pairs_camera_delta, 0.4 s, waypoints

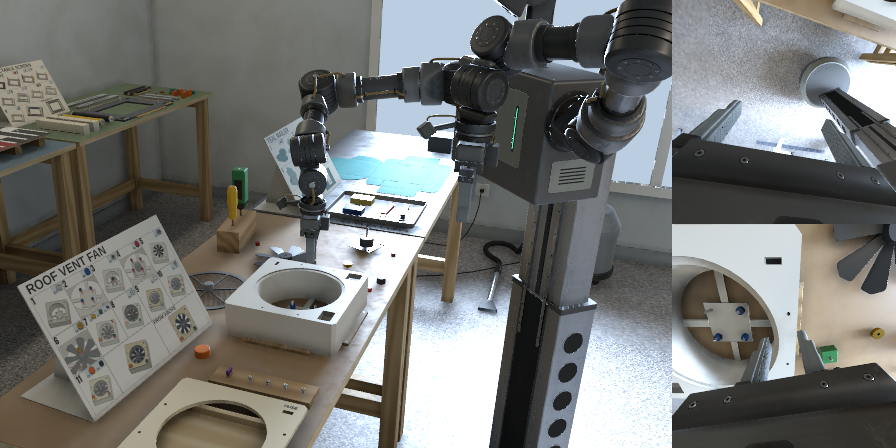R -65 81 1807, -4 93 37, 10 -37 92, 36. L 234 -36 1233, -3 93 37, 28 -35 89, 110. Base. Camera 878, 3 -93 -38

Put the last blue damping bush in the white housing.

R: position x=+3 y=-42 z=+163 rotation rx=+0.4 ry=-1.9 rz=-1.0 | L: position x=+0 y=+0 z=+0 rotation rx=-0.1 ry=+0.0 rz=+0.0 | base forward=+0 left=+0 turn_left=+0.0
